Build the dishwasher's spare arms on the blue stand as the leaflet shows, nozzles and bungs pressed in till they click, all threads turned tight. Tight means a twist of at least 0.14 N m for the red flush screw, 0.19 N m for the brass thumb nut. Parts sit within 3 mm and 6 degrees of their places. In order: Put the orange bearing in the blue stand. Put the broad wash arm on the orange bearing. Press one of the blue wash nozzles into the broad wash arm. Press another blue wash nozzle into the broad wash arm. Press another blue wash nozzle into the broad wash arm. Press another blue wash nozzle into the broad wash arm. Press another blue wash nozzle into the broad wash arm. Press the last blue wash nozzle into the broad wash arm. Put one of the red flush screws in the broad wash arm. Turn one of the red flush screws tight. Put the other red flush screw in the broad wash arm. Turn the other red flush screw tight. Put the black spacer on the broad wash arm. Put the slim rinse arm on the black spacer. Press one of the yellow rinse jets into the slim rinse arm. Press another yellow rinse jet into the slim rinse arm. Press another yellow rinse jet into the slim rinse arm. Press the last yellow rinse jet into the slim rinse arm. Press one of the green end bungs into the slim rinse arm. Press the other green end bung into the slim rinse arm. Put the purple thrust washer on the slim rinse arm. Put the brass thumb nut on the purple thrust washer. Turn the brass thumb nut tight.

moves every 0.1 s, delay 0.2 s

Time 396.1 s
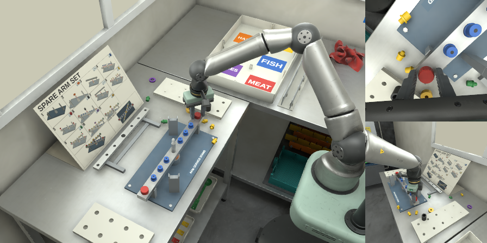C547 R517755498500600500410500457035e600661495

hold
R500500500500504500493
R500500500500523500504
R500500500500544500500e497491490
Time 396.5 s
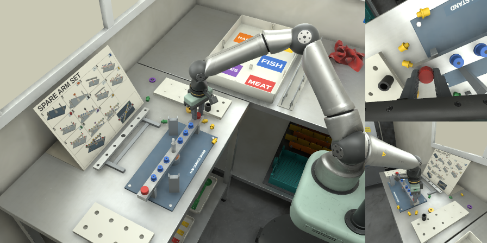C547 R517755498500600500425500434026e601663497

R500500500500553500500
R500500500500554500500
R500500500500554500500
R500500500500554500500
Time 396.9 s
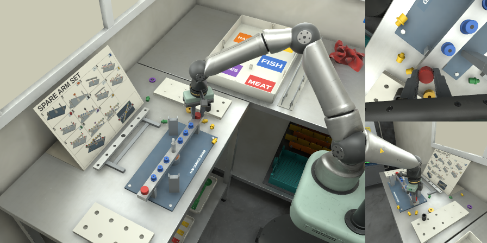C547 R517755498500600500401500484025e599660493

R500500500500555500500
R500500500500555500500e494492486
R500500500500554500500
R500500500500554500500
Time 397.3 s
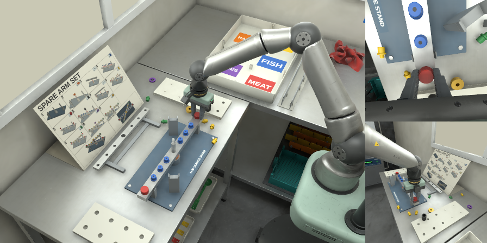C547 R517755498500600500421500562025e596655485

R500500500500554500500
R500500500501554500500
R500500500500554500500
R500501500500555500500
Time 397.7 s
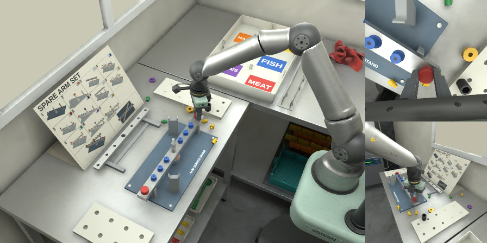C547 R517755498500600500493500600026e593651479

R500500500500555499500e493497487
R500500500500554500500
R500501500500554500500
R500500500500554499500
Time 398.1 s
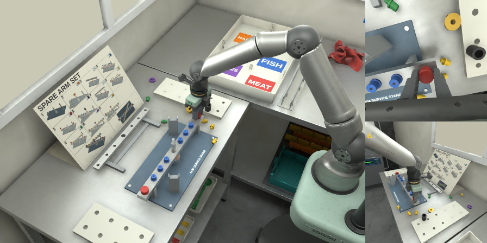C547 R517756498500600500569500572025e590649472

R500500500500554500500
R500500500500554500500
R500500500500554500500
R500501500500555500500e493500489
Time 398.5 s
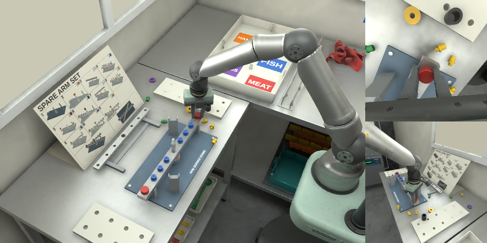C547 R517756498500600500600500498025e586648465

R500500499500555500500
R500500500500550500500
R500500500500531500500
hold
